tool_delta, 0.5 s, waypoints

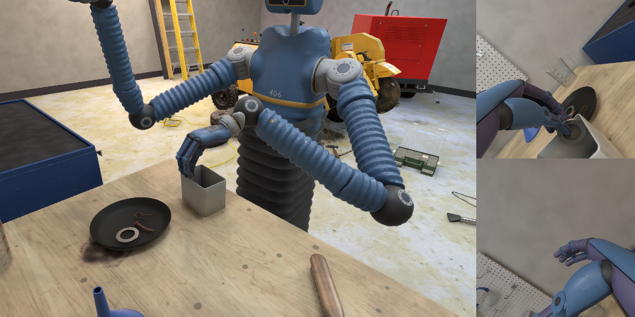R -471 -54 868, 36 -13 -92, -93 6 -37, 116, tips 15 -27 139, 23 111 142, 6 111 142, -11 111 137. L -119 406 696, -37 89 -27, 72 45 52, 3, tips 15 -32 144, 23 -50 142, 6 -50 142, -11 -50 137. Camera 512, 2 46 89, 100 -3 0

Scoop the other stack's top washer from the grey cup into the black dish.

R500500500500500500500 L500499495499500500497t501494500i499502499m500501499r500500500
